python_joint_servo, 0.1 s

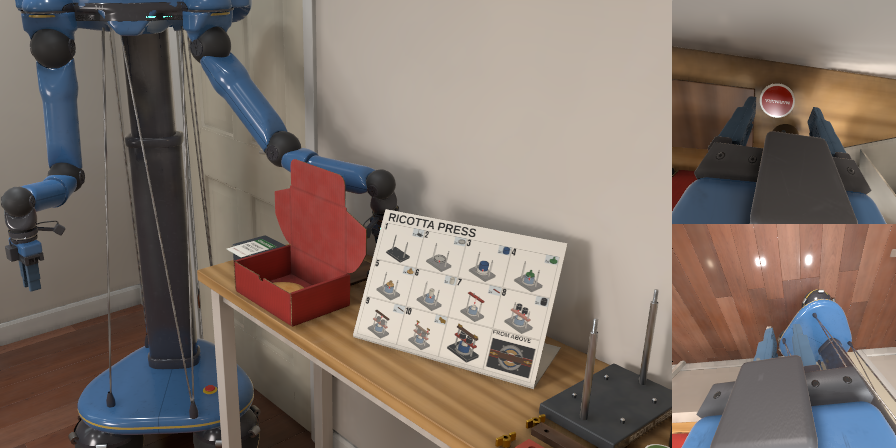R joints 5 -1 104 0 -102 45, 426 -243 25, 0 1 -100, -77 -64 0, 26. L joints 50 39 50 -13 -85 73, 419 700 63, -13 20 -97, 84 54 0, 76. Torso joints 717. Base. Camera 2238 450 841, -94 5 -35, 5 100 -1
right.servo_j([0.083, -0.024, 1.809, 0.006, -1.785, 0.791])
right.gripper.move(0.026)
left.servo_j([0.875, 0.679, 0.876, -0.227, -1.488, 1.275])
left.gripper.move(0.076)
torso.move(0.717)
base.move(0.000, 0.000, 0.000)

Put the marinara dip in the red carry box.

right.servo_j([0.083, -0.022, 1.829, 0.006, -1.807, 0.791])
left.servo_j([0.876, 0.676, 0.905, -0.226, -1.513, 1.269])
torso.move(0.703)
